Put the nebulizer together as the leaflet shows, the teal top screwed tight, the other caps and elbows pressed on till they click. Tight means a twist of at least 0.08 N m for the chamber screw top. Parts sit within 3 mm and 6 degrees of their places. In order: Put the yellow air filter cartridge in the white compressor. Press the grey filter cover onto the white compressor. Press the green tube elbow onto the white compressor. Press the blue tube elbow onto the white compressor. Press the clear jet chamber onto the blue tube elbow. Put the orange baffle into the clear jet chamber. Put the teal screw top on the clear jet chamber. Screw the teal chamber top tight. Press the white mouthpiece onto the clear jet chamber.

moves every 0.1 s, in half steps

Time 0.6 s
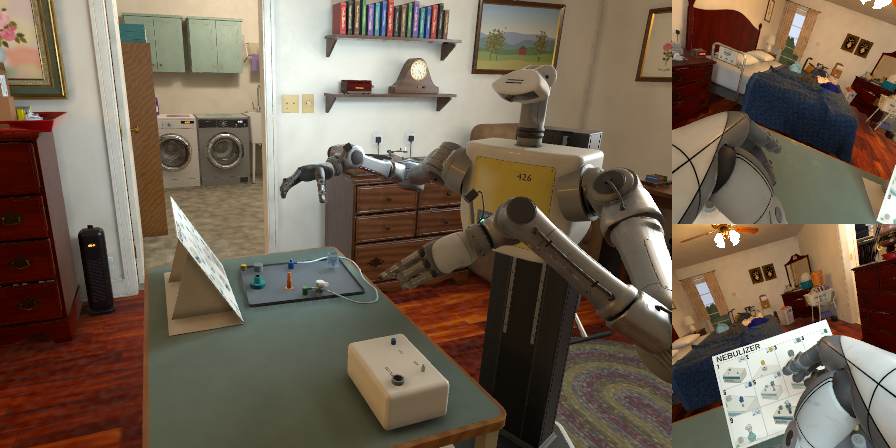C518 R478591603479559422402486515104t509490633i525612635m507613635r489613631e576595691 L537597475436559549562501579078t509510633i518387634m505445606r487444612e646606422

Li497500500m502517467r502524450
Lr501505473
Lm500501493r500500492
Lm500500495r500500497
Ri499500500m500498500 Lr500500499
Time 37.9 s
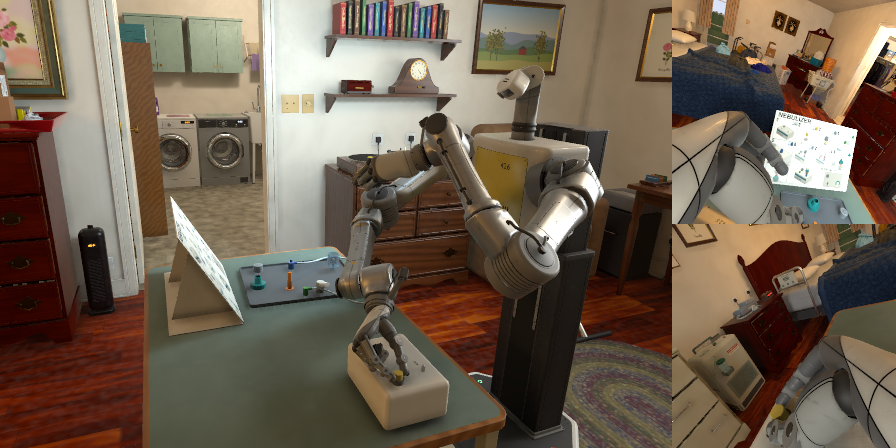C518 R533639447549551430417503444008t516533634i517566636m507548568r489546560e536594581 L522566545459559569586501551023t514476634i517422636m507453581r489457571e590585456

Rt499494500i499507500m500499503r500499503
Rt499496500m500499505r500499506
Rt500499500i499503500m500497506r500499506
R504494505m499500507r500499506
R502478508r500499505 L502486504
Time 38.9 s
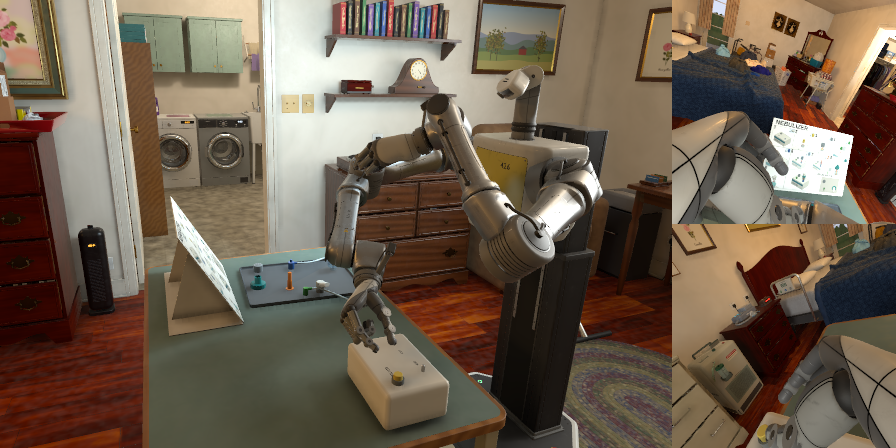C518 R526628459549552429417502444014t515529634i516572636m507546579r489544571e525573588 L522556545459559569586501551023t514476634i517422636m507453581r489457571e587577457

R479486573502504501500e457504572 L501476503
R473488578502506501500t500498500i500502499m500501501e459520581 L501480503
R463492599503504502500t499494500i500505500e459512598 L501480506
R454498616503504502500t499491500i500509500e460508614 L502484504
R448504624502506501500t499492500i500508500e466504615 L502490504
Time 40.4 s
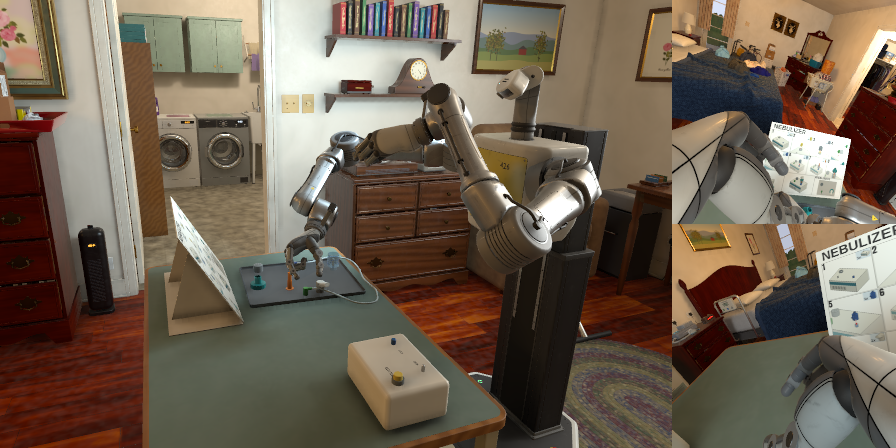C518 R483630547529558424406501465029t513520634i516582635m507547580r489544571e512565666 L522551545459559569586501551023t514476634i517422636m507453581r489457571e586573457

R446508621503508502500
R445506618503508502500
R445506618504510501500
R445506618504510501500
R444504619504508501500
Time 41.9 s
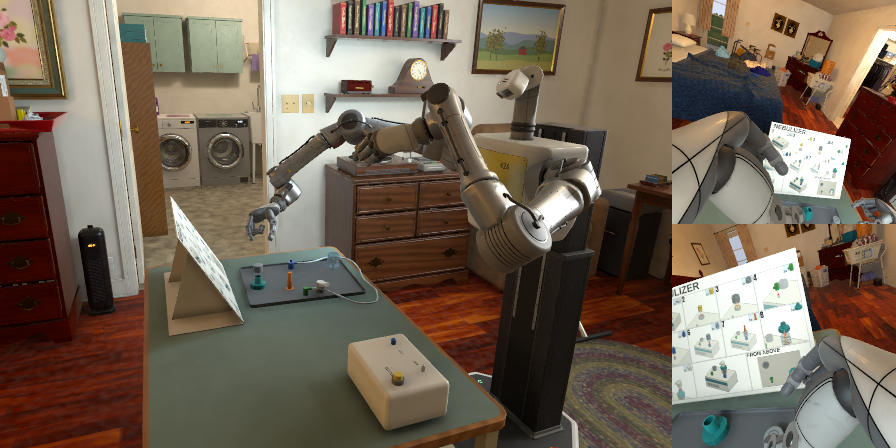C518 R438638636512564424401499484029t513520634i516582635m507547580r489544571e520548683 L522551546459559569586501551023t514476634i517422636m507453581r489457571e586573457

R476524542
R485526521
R495520504500502500500
R500512493
hold
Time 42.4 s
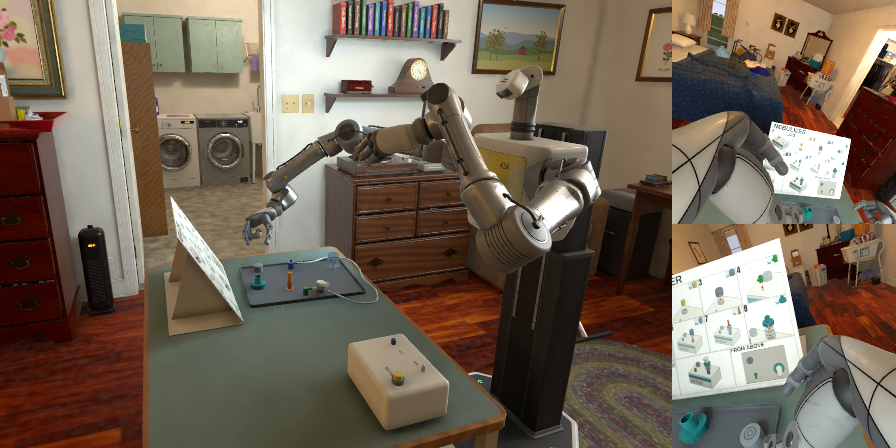C518 R435644640512564424401500485029t513520634i516582635m507547580r489544571e518556681 L521551546459559569586501551023t514476634i517422636m507453581r489457571e586573457

hold
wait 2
R504498498
R503498495
hold
hold
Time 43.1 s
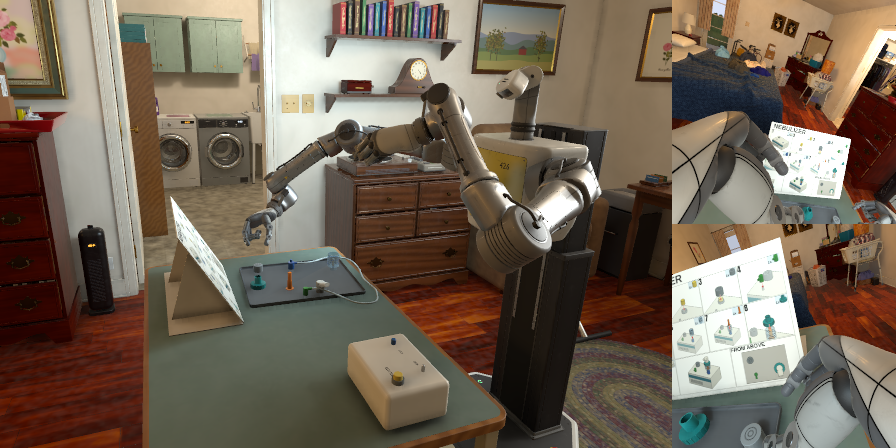C518 R435644639511564424401500485029t513520634i516582635m507547580r489544571e518556681 L521551546459559569586501551023t514476634i517422636m507453581r489457571e586573457

hold
R505508486
R507522476
R508534467
R509538462503500499500
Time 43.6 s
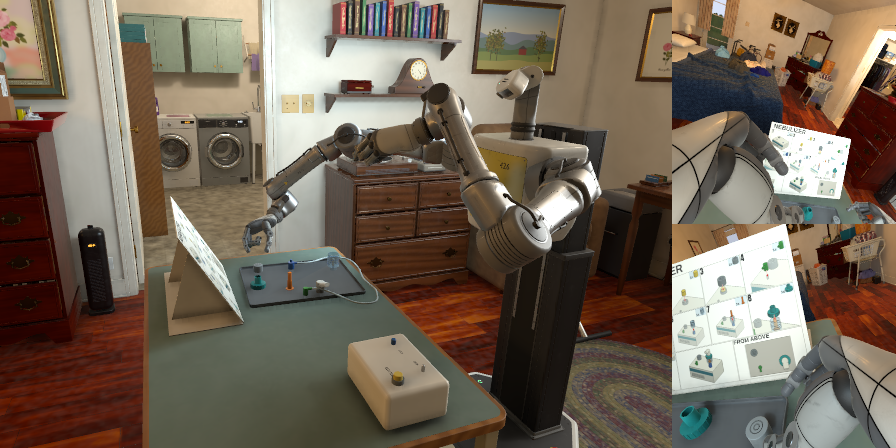C518 R436649634511564424401500485029t513520634i516582635m507547580r489544571e517559679 L521551546459559569586501551023t514476634i517422636m507453581r489457571e586573457

R508536460
R510536461t501503500i500499500
R508530467t501506500i500496500
R506522470
R505514479t501504500i500496500
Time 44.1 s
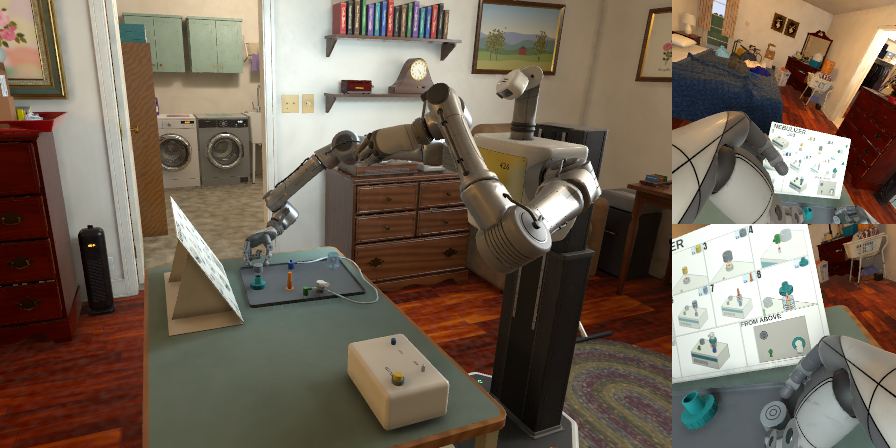C518 R437658625512565425401500485022t514525634i516579635m507547580r489544571e515565675 L521551546459559569586501551023t514476634i517422636m507453581r489457571e586573457

R506508485t501504500i500496500
R504502491i500496500
Rt501503500i500496500
Rt501503500i500496500
Rt501503500i500496500
Rt500499500i500499500
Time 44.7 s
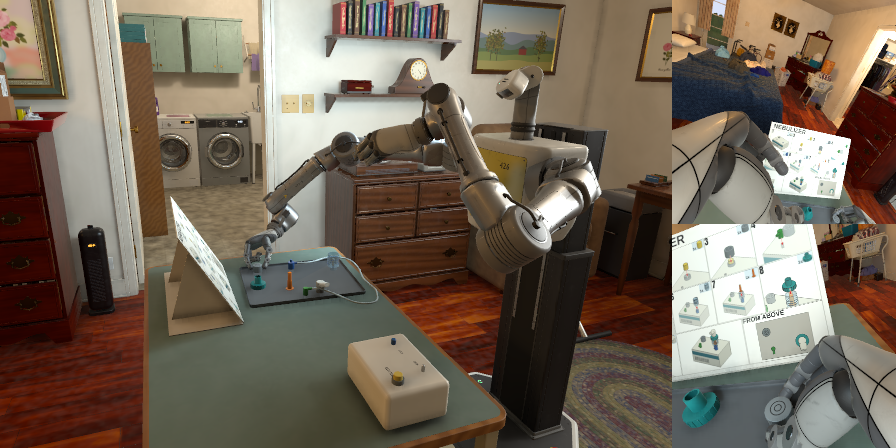C518 R438659624512565425401500485016t515529634i517574636m507547580r489544571e515566674 L522551546459559569586501551023t514476634i517422636m507453581r489457571e586573457

Rt501508498i501492498m500500499r500500499
Rt501517495i502483495m500500496r500500497
Rt502523493i503479493
R504494498t502521493m500500497r500500497
R506476495t502522493i503479493m500500497r500500497
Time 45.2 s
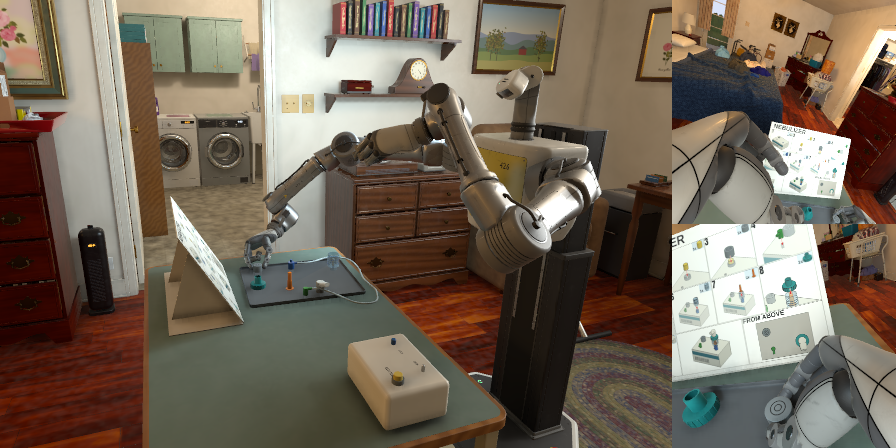C518 R438659624512565425401500485013t515531634i517572635m507547576r489544568e515566674 L521551546459559569586501551023t514476634i517422636m507453581r489457571e586573457

R509454487t502521493m500500497r500500497
R520440468t502521493m500500497r500500497
R532438444500498500500t502521493m500500497r500501497
R544444419500496500500t502521493m500500497r500501497
R555454399500492500500t502521494m500500497r500501497
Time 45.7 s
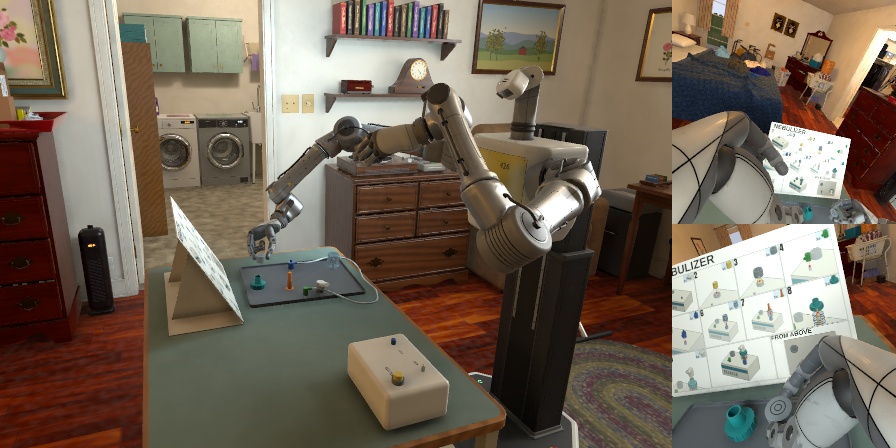C518 R444646612512565425401500484013t515531633i517572635m507548571r489545563e516552676 L522551546459559569586501551023t514476634i517422636m507453581r489457571e586573457

R560466388500490500500t502521494m500500497r500501497
R562474382498490499500t502521493m500501498
R565480382500490500500t502521493m500501498r500501499
R565484382500488500500t502521493
R565484382500488500500t502521493
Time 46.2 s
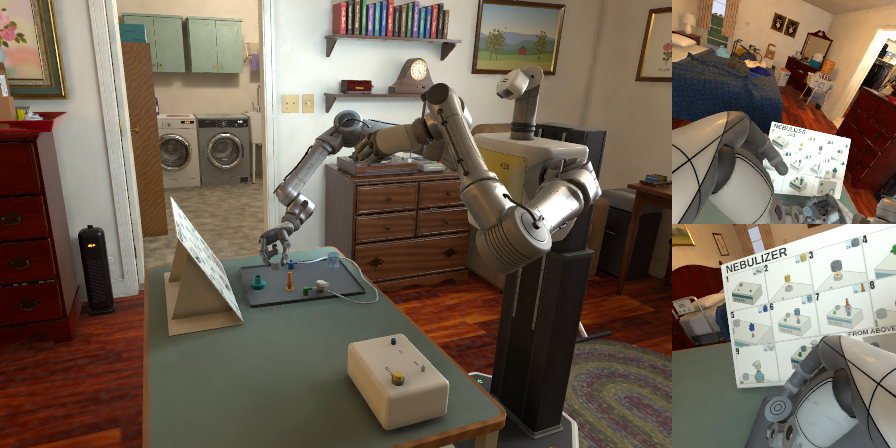C518 R460639582518565426403500476013t515531634i517572635m507549568r489546560e515549672 L522551546459559569586501551023t514476634i517422636m507453581r489457571e586573457

R566484380498488499500t502521493
R565486382498488499500t502521493
R565484382500488500500t502521493
R564484384500490500500t502521493
R565484382499490502500t502521493
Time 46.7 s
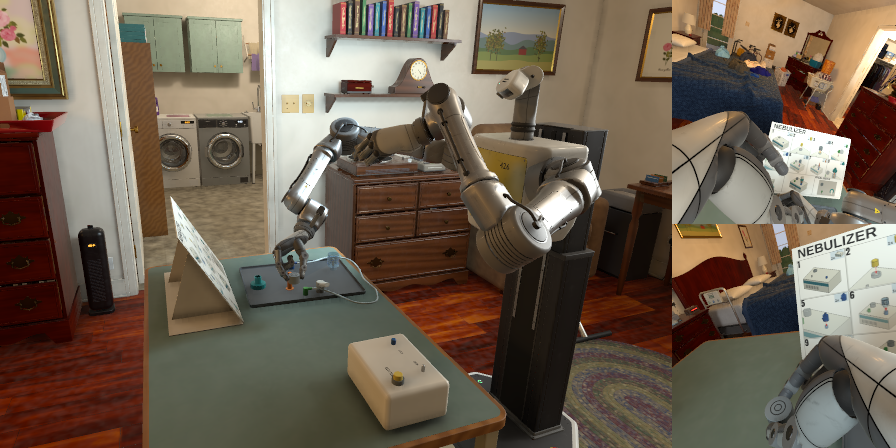C518 R476636550527565429406501466013t515531634i517572635m507549567r489546560e511555661 L522551545459559569586501551023t514476634i517422636m507453581r489457571e586573457

R565486382499488502500t502521493
R564484384500488500500t501521493
R564484384500488500500t501521493
R565484382499490502500t501521493
R565484382499490502500t501521493
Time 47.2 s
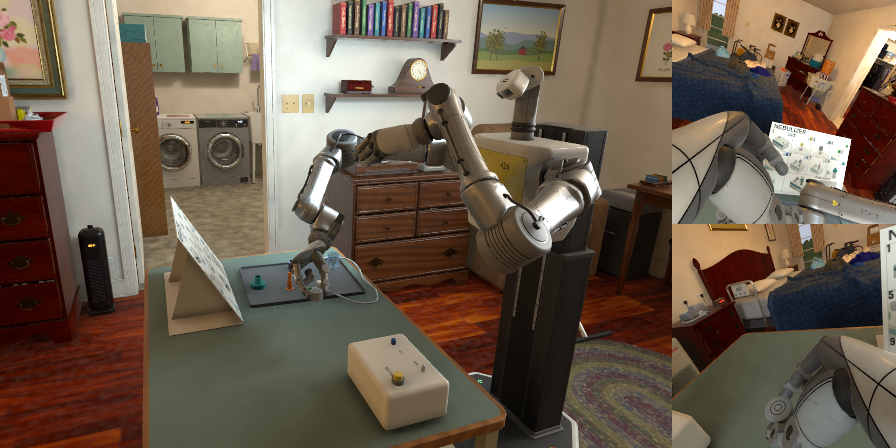C518 R493632519534565432410500455013t515531634i517572635m507549567r489546560e509562641 L522551545459559569586501551023t514476634i517422636m507453581r489457571e586573457

R563484385498490499500t501521493
R563484385497490501500t501521493
R564486384499492502500t501521493
R564484384500492500500t501521493
R563484385500492500500t501521493
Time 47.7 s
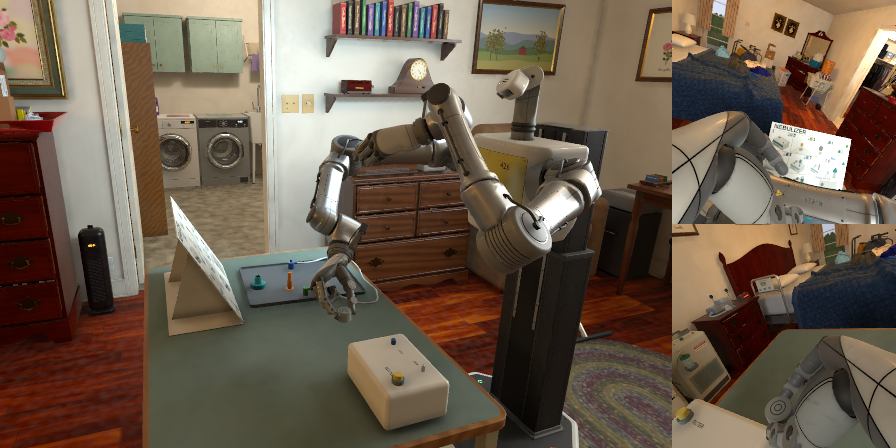C518 R510629487541565435415501447013t515531634i517572635m507549567r489546560e513561611 L522551545459559569586501551023t514476634i517422636m507453581r489457571e586573457

R558488392499492502500t501521493e549484380 Le500502500
R555490399499494502500t501521493e542522408
R548494414t501521493e538548431 Le499508502
R540498428497500501500t501521493e535554442
R532504444t501521493e533544452
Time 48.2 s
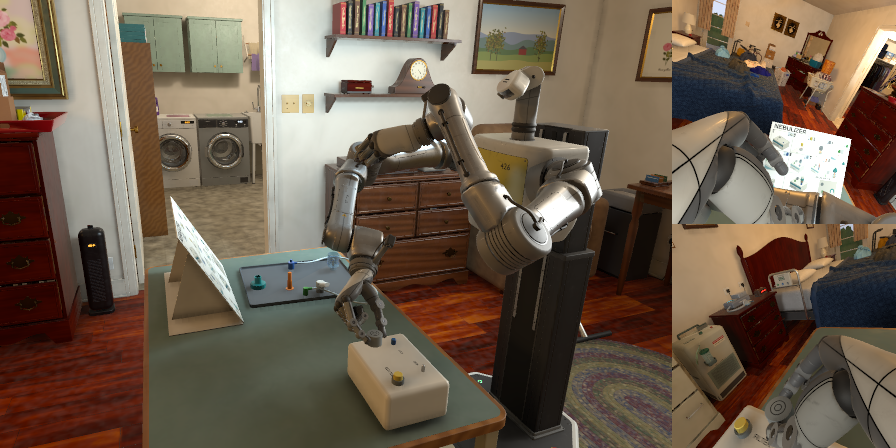C518 R524628461544565438418501442013t515531634i517572635m507549567r489546560e524565588 L522552545459559569586501551023t514476634i517422636m507453581r489457571e586573457

R524506458t501521493e529536462
R517510475499500502500t501521493e522526472
R511508488t501521493e514522483
R505504496t501521493e507520493
Rt501521493e503516499
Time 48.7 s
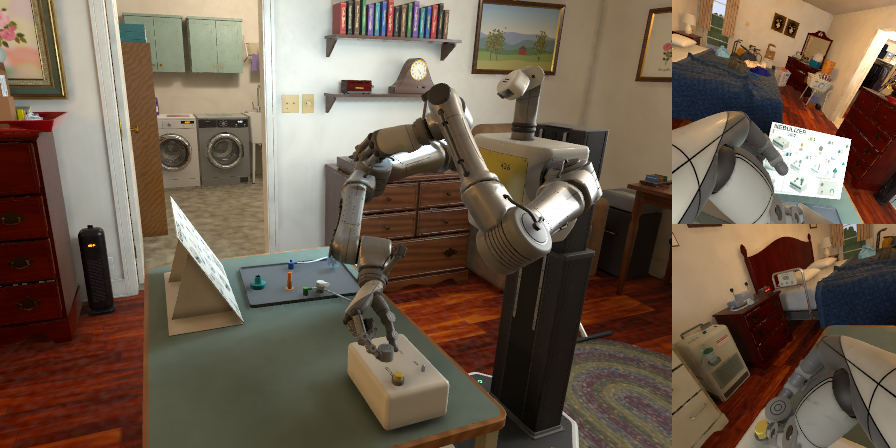C518 R528630454544565438418500442013t515531634i517572635m507549567r489546560e529570581 L522551545459559569586501551023t514476634i517422636m507453581r489457571e586573457

Rt501521493
Rt501521493
R504496505t501521493
Rt501521493
R510496500t501521493
R520498489t501521493
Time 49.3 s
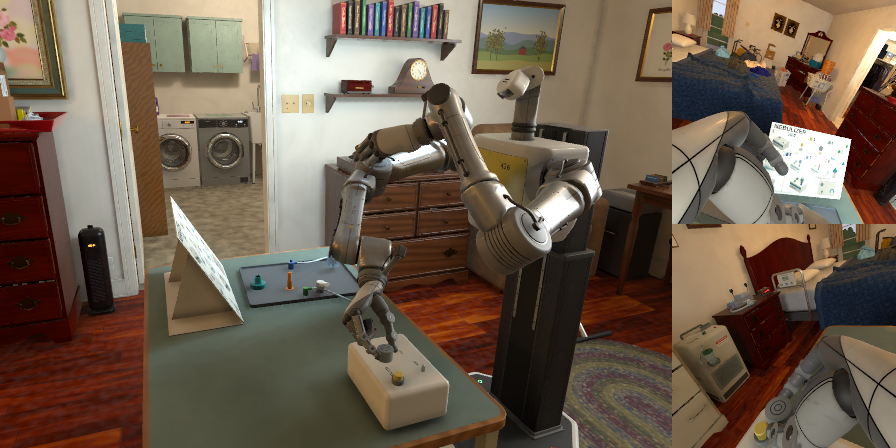C518 R528630453544565438418500442013t515531634i517572635m507549567r489546560e529569581 L522551545459559569586501551023t514476634i517422636m507453581r489457571e586573457

R529500479t501521493
R533502474t501521493
R525506481t501521493
R516512491t501521493
R507510500t501521493
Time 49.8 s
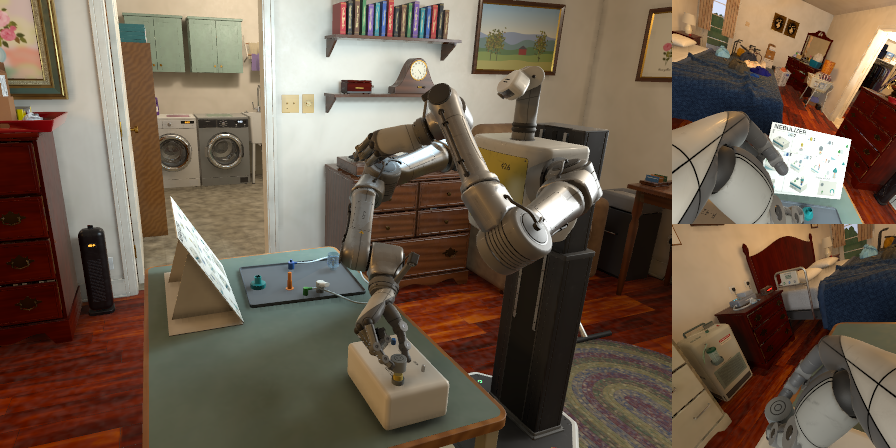C518 R534632447544565438418500442013t515531634i517572635m507549567r489546560e534572575 L522551545459559569586501551023t514476634i517422636m507453581r489457571e586573457

Rt501521493
R504498505t501521493
Rt501521493
Rt501521493
Rt501521493
Rt501521493
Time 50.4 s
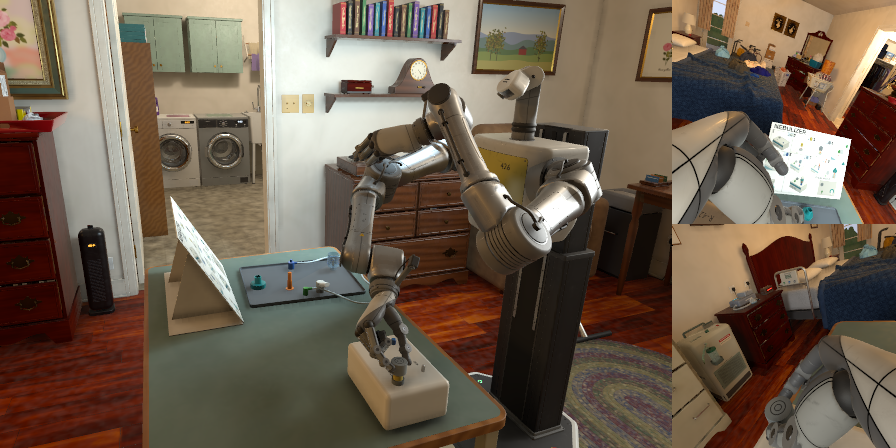C518 R534633447544565438418500442013t515531634i517572635m507549567r489546560e535572575 L522551545459559569586501551023t514476634i517422636m507453581r489457571e586573457

R503496509t501521493
Rt501521493
Rt501521493
Rt501521493
Rt501521493
Rt501521493
R505502503t501521493
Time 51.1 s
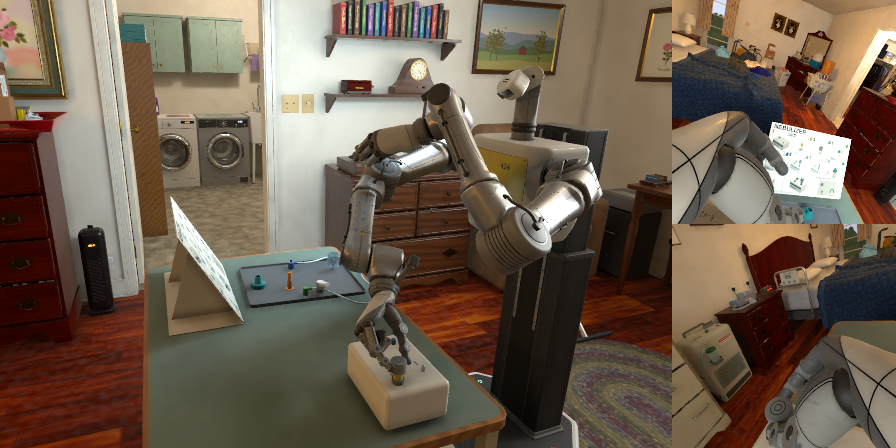C518 R534633448544565438418500442013t515531634i517572635m507549567r489546560e534572575 L522551545459559569586501551023t514476634i517422636m507453581r489457571e586573457

R506512502499502502500t501521493
R506514502t501521493e506532499
R505508503t501521493e501536506
R501504506t501521493e501526506
R504500505t501521493e503512499
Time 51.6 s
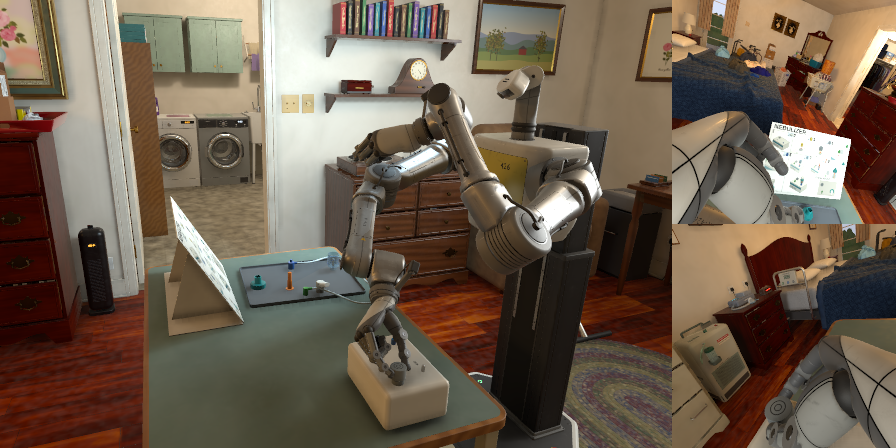C518 R533636447543565437418499443013t515531634i517572635m507549567r489546560e535576575 L522551545459559569586501551023t514476634i517422636m507453581r489457571e586573457

R505500503t501521493e503514499
R504500505t501521493e501514498
R504500505t501521493e502514501
Rt501521493e502512501
R507498505t500521493
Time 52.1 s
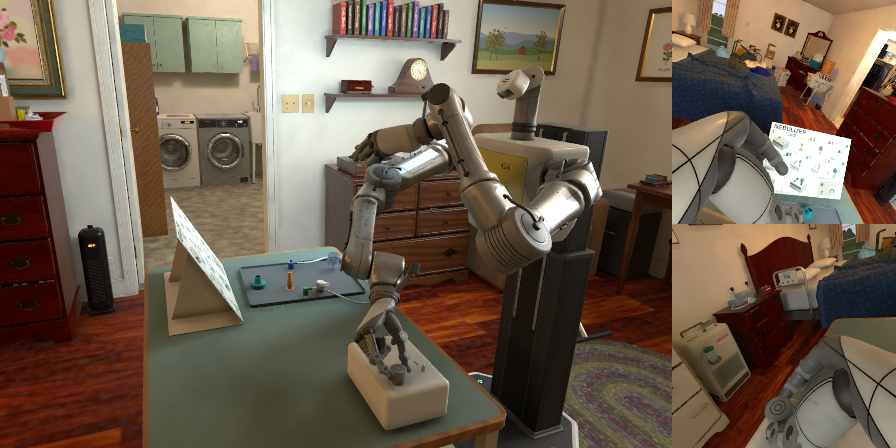C518 R534637447543565437418499443013t515531634i517572635m507549567r489546560e535577575 L522551545459559569586501551023t514476634i517422636m507453581r489457571e586573457

R507496507t500521493
Rt500521493
R503496507t500521493e498520506
Rt500521493
R501498506t500521493
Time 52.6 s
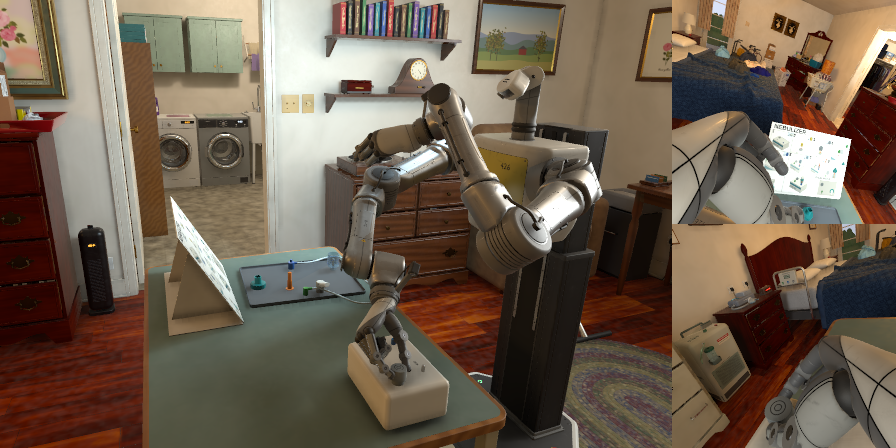C518 R534637447543565437418499443013t515531634i517572635m507549567r489546560e535578576 L522551545459559569586501551023t514476634i517422636m507453581r489457571e586573457

R502500504t500521493
R503500502t500521493
R505502503t500521493
R507504505t500521493
Rt500521493
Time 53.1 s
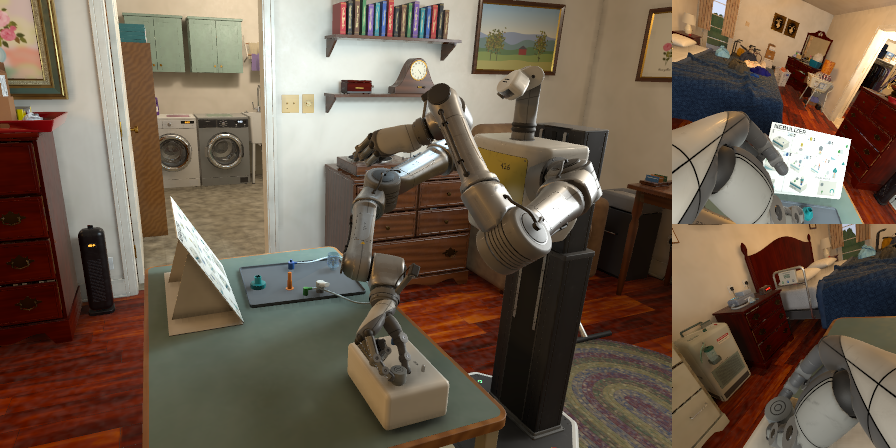C518 R534638447543565437418499443013t515531633i517572635m507549567r489546560e536579576 L522551545459559569586501551023t514476634i517422636m507453581r489457571e586573457

Rt500521493
Rt500521493
Rt500521493
Rt500521493
R504500505t500521493
R504504505t500521493
R504506505t500521493
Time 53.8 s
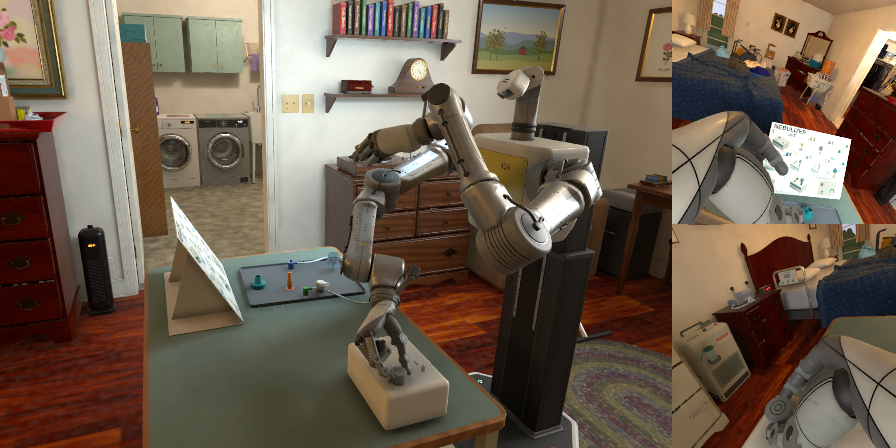C518 R534639447543565437418499443013t515531633i517572635m507549567r489546560e536580576 L522551545459559569586501551023t514476634i517422636m507453581r489457571e586573457

R504508505t500521493
R504510505t500521493
R502514504t500521494
R502514504t500520494
Rt500521494
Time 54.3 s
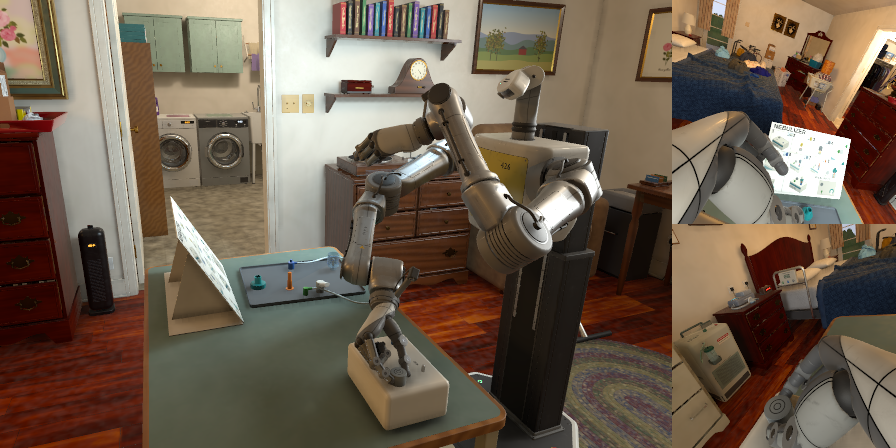C518 R534640447543564437418499443013t515531633i517571635m507549567r489546560e536582576 L522551545459559569586501551023t514476634i517422636m507453581r489457571e586573457

R504508505t500521494
R504504505t500521494
R504500505t500521493
R504498505t500521493
R504498505t500521493 L502498504
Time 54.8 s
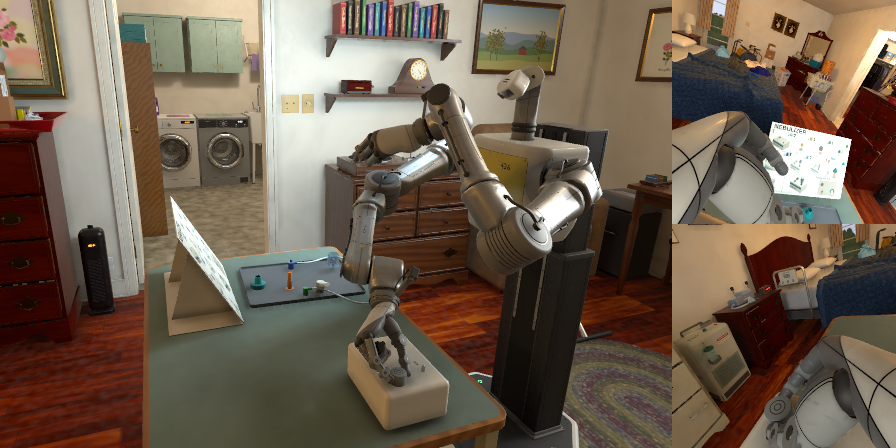C518 R534639447543565437418499443013t515531634i517571635m507549567r489546560e536581576 L522551545459559569586501551023t514476634i517422636m507453581r489457571e586573457

Rt500521493
R504498505t500521493
Rt500521493
Rt500519494i502481494
Rt500509498i501491498
R504496505t500499500i501500500
Ri501501500
hold
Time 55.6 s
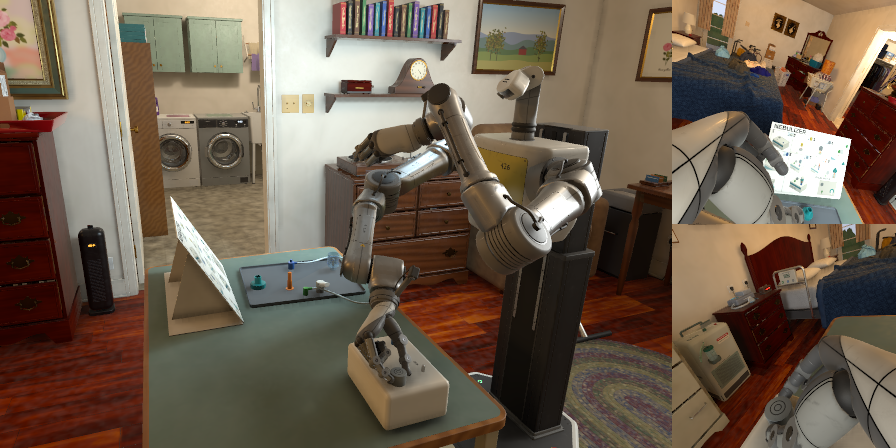C518 R534639447543565437418499443016t515529634i517573635m507549567r489546560e536581576 L522551545459559569586501551023t514476634i517422636m507453581r489457571e586573457

Rt500499500i500501500
Rt500499500i500501500
Rt499493500i500506500m500499502r500499502
Rt498492500i499508500m500499506r500499505
Ri499506500m500499509r500499506
Rm500499508r500499506
R500482510m500500506r500499505
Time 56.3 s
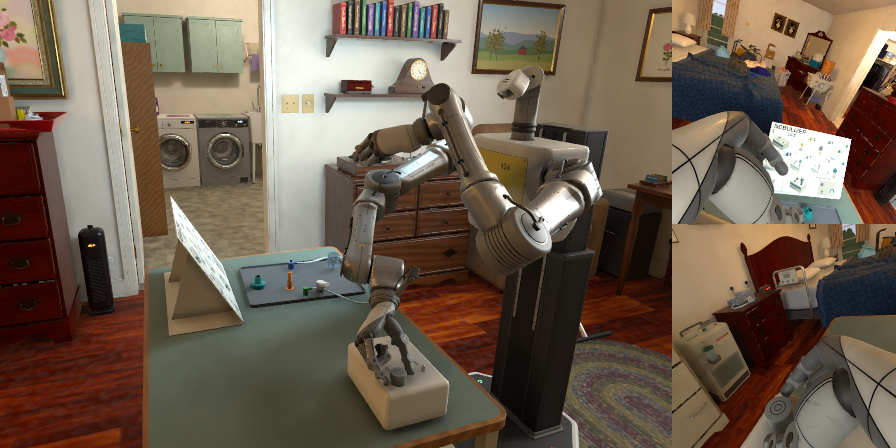C518 R534639447543565437418499443028t514520634i516581635m507547576r489545567e536581576 L522551545459559569586501551023t514476634i517422636m507453581r489457571e586573457

R499462516r500499504
R492450536m499500502
R485448560502502501500
R480458588502506501500m500500501r500500501e442438567
R478470609503512499500e432478599
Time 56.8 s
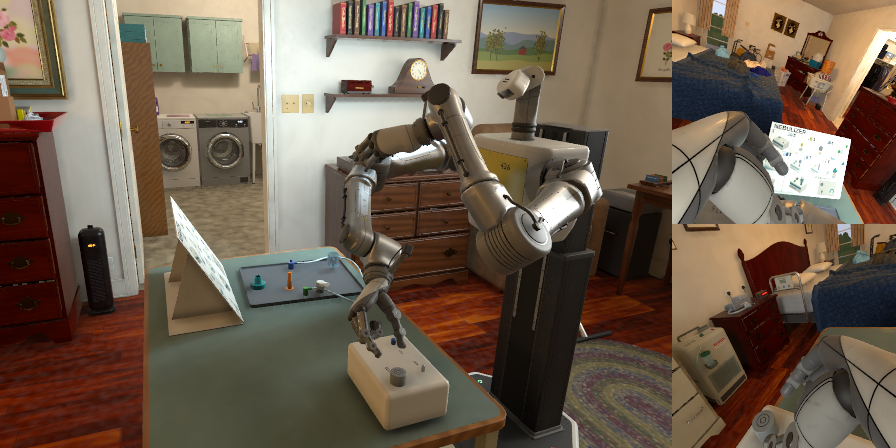C518 R529629458541565436416499445028t514520634i516581635m506547580r489544571e526565585 L522551545459559569586501551023t514476634i517422636m507453581r489457571e586573457

R473482620504516501500t500502500i500498500
R468490626506520502500t501504500i500496500
R469498629506522502500t500501500i500499500
R469502629504522501500t500505500i500495500m500500499r500500499
R468504631504524501500t500499500i500500501m500500501r500499500
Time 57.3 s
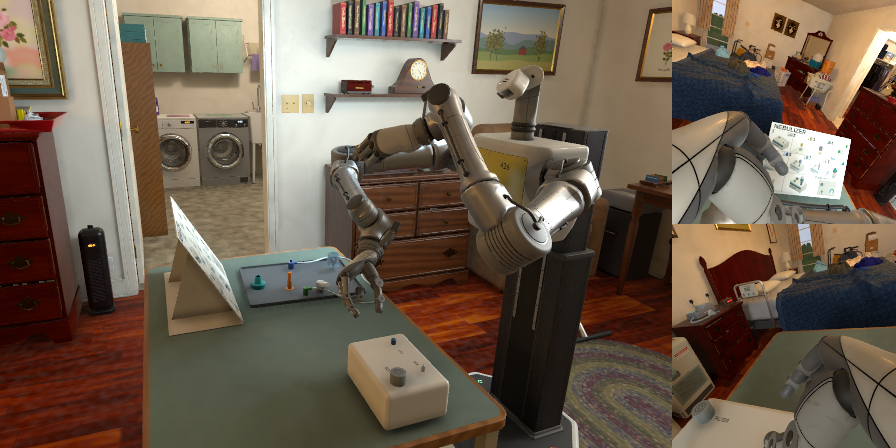C518 R520626490527567431408499462024t514523634i516579635m507547580r489544571e512569616 L522551545459559569586501551023t514476634i517422636m507453581r489457571e586573457

R467504633506524502500t500501500i500499500e480504606
R468504631506526502500t501509498i501491498m500500499r500500499e487496600 L497506508498498499500t501497500i500503500
R469506629507526500500t500500501i500499500m499500500r500501500e492494599 L493524514497494498500t500496499i500505499m500500499
R466506630507528500500t500501500i500498500e498496598 L484544523493488495500t501483496i501517496m500500497r500500498
R466506630507528500500t499496501i499504501m500500501r500500501e503496597 L478560531492482494500t500499500i499501500m500501500r501500500
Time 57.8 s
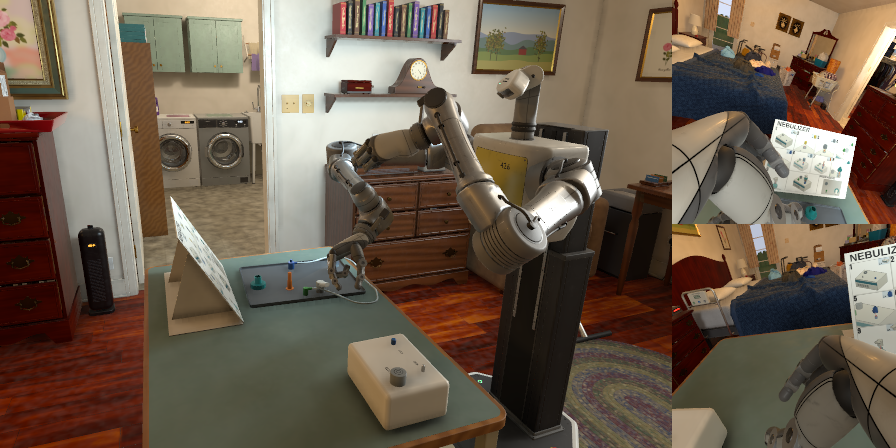C518 R510627524510571430401499485019t514526634i517575635m506547580r489544571e509569644 L520557547457561566584501554013t515470633i517429634m507453579r489457571e583574459

R466504630507528500500e508488593 L471576538488478492500t500494499i501506499m500501500r500500499
R466504630507528500500 L466590545484472489500t498507502i499493502m500500502r500500501
R466504630507530500500i500501500 L463602550483466486500e437478566
R467506628508530498500 L461606553483462483500e434440574
R466504627507528497500 L459608552482460480500e432422584
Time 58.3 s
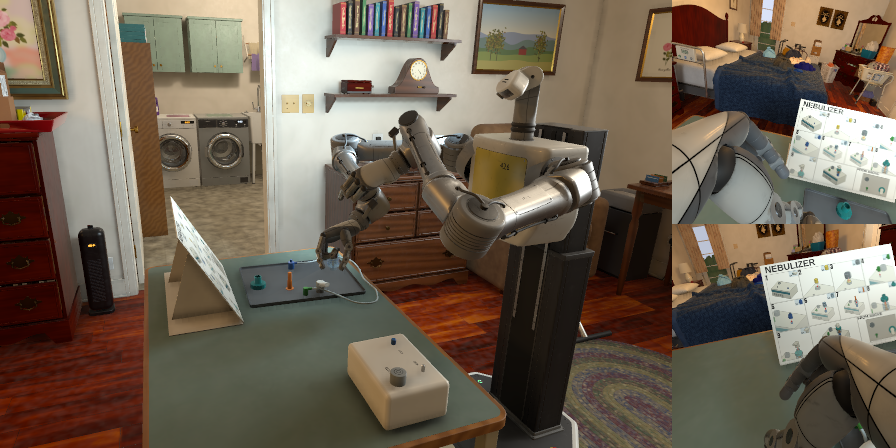C518 R500629558492574434401499512022t514524634i516577635m507547580r489544571e513565669 L510582558450574545567500574016t515472634i516427635m507453580r489457571e569570474

R466504627506528499500 L460608550483460479500i500499500e431424603
R466506627507528500500 L459608549484460477500e437436619
R467506625508528498500 L457608548487460476500e446448628
R467502625507526497500 L459604545489462478500e456466630
R467502625507526497500 L463598540492466480500e466498623
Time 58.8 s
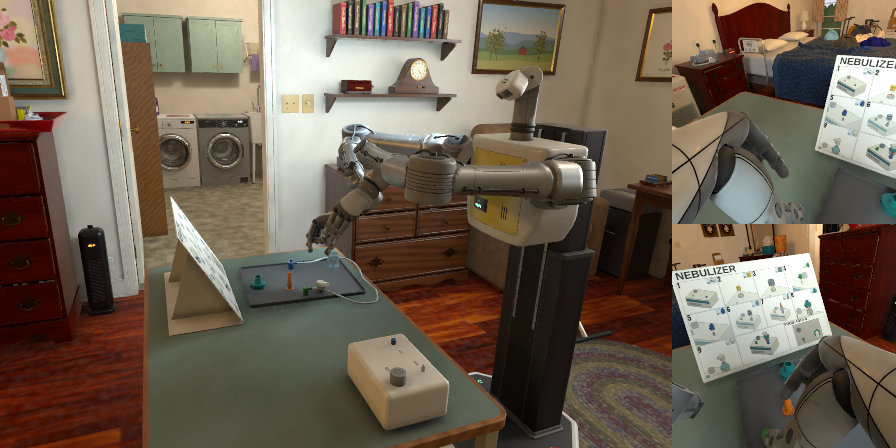C518 R490630592477577441407499536022t514524634i516577635m507547580r489544571e524559692 L498613571455587517536500593017t515473634i516426635m507453581r489457571e554554506

R467504625507526497500 L466588535495472482500e475534602
R466504623504524498500 L471580528497478486500
R466504620504522498500 L476570520500484490500
R467508614504520498500 L484560513499492494500
R469508600503514499500 L490542508499498497500
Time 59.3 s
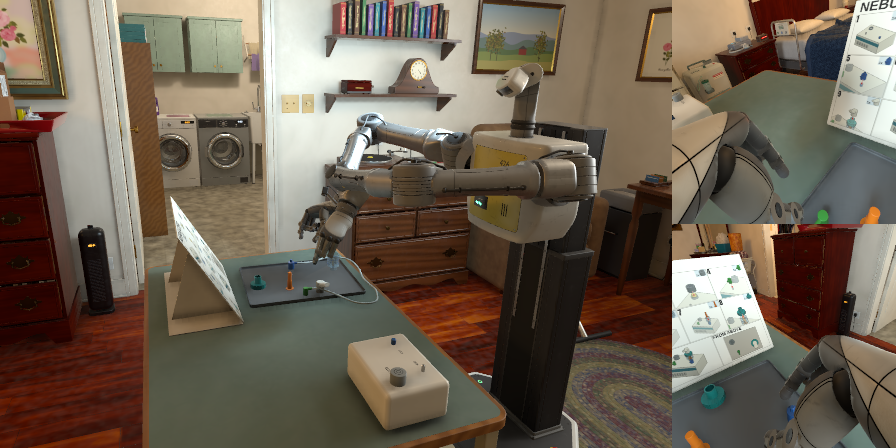C518 R480632625467580450416500554022t514524634i516577635m507547580r489544571e539551709 L490633577463593506518501598017t515473634i516426635m507453581r489457571e550564526

R472512585503510499500 L495528504
R474518565 L497516501
R479526541
R485528521
R494522505 L503498499
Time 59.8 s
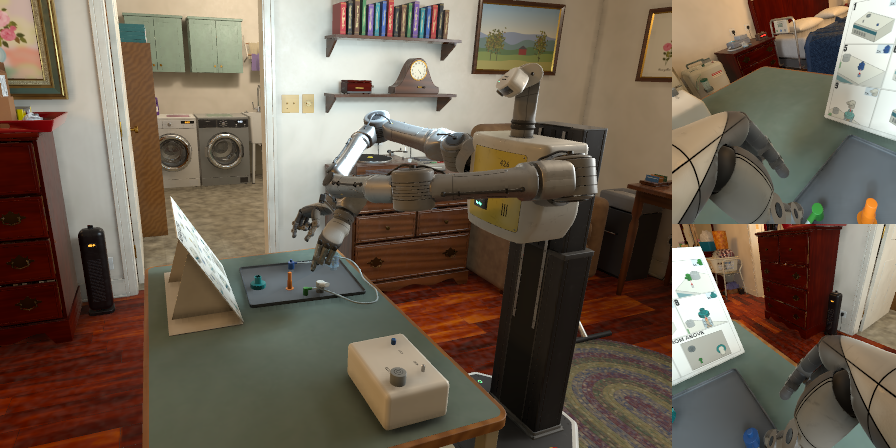C518 R473638641466581452418500558022t514524634i516577635m507547580r489544571e544551715 L489638578463593506518500598017t515473634i516426635m507453581r489457571e550567528

R498512496
hold
hold
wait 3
R502498497
R502498494
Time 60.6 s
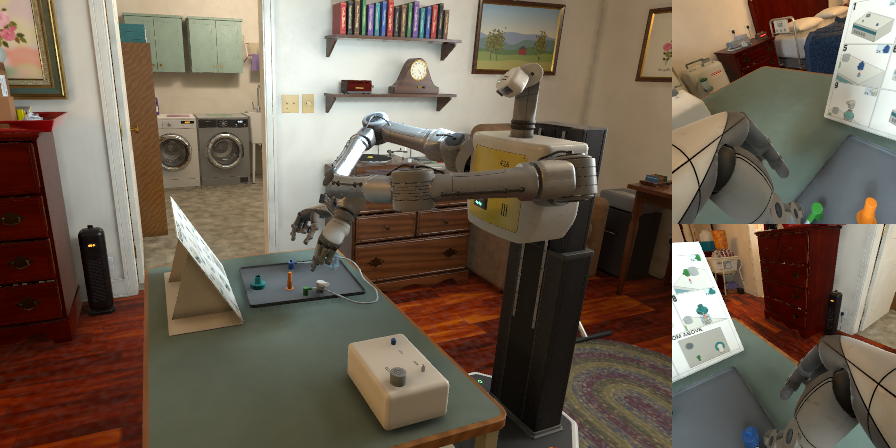C518 R473640640466581452419500558022t514524634i516577635m507547580r489544571e543552714 L489638578463593507518500598017t515473634i516426635m507453581r489457571e550567528

hold
hold
hold
R500512493 L498514499
R495528487 L493530500
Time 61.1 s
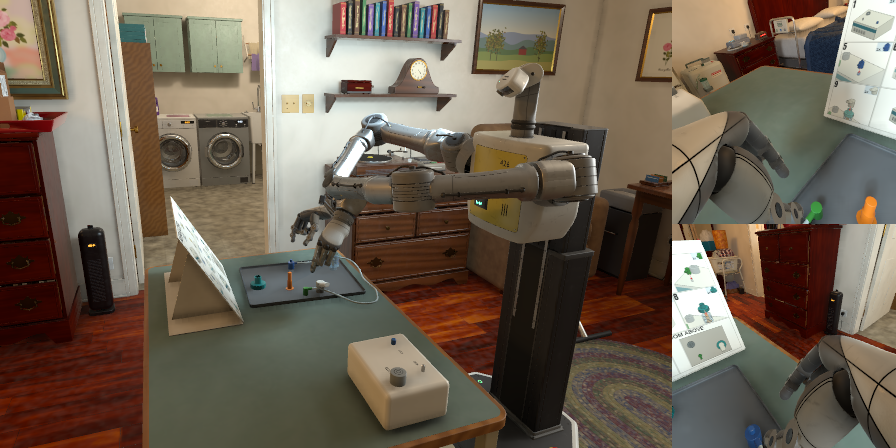C518 R472642639466581452418500558022t514524634i516577635m507547580r489544571e542553713 L488640578463593506518500598017t515473634i516426635m507453581r489457571e551568528

R489540480502502501500 L487546501
R487546476 L484550501502500501500
R487546474 L486550500e504542519
R487542476t501502500i500498500 L486548500t501498500i500502500
R489534478t501505500i500495500 L487540501t501495500i500505500
